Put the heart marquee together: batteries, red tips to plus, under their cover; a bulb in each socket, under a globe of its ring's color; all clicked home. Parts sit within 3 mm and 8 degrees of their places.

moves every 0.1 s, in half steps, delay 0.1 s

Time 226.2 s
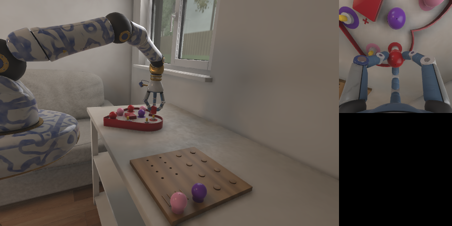C516 R486564489500600500583500555033t500475646i522513646m479512646e455478418

hold
hold
hold
R500514497
R502528496
R503530498
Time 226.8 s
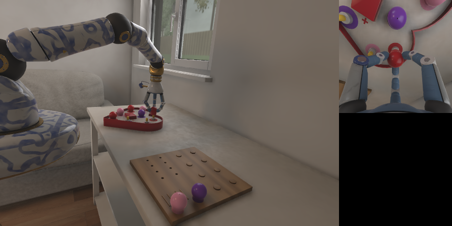C516 R487568489500600500583500555033t500475646i522513646m479512646e455479418

R500524500
R498520501
R500516500
R500510500
R499504498
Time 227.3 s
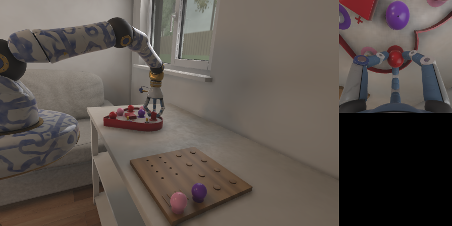C516 R487573489500600500583500555033t500475646i522513646m479512646e456482419

hold
hold
R500506500t500513495i485489492m515492493
R500512500t500522490i474483484m525486485
R500518500t500527486i468480478m531482479
